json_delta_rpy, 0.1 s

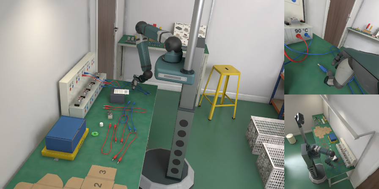R 370 -209 830, 41 16 -90, 36 -93 0, 11, tips 17 29 107, 18 65 108, 6 43 74. Base. Camera -49 1718 1824, 15 -87 -47, -97 -21 8

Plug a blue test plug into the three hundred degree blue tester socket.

{"arm": {"position": {"x": 4.8, "y": 1.2, "z": -7.7}, "rotation": {"roll": 0.0, "pitch": 0.0, "yaw": 0.5}, "grip": 0.12}}
